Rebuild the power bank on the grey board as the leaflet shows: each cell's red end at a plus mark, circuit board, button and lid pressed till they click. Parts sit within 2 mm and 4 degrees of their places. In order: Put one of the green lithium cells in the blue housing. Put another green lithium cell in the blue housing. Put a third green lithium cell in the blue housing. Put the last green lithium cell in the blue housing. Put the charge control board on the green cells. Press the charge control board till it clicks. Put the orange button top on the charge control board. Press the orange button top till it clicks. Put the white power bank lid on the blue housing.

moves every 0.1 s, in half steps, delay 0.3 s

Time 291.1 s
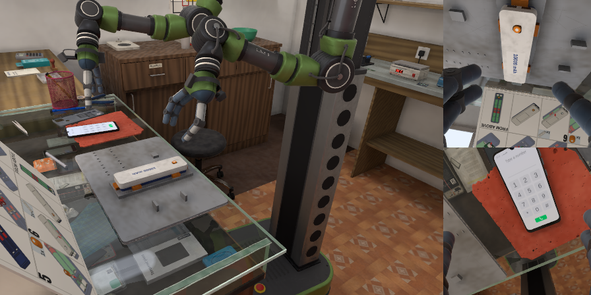C528 R407583493498600498482502598126t500425646i512574647m488574647e482533550 L480579434453586481554511416072t500545645i512456646m488456647e579550475

hold
hold
hold
hold
hold
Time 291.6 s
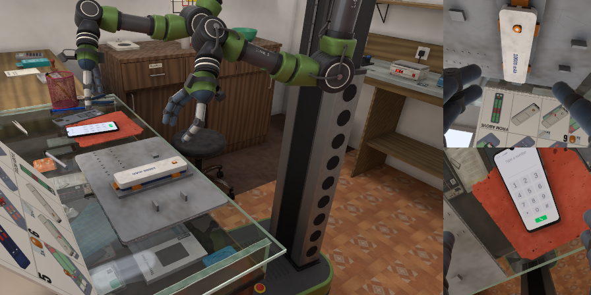C528 R406583493498600498482502598126t500425646i512574647m488574647e482533550 L480579434453586481554511416072t500545645i512456646m488456647e579550475

hold
hold
hold
hold
hold
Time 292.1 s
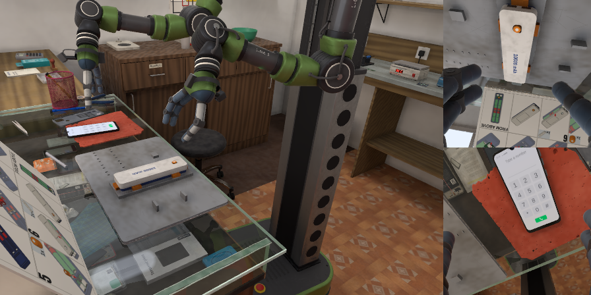C528 R406583493498600498482502598126t500425646i512574647m488574647e482533550 L480579434453586481554511416072t500545645i512456646m488456647e579550475

done
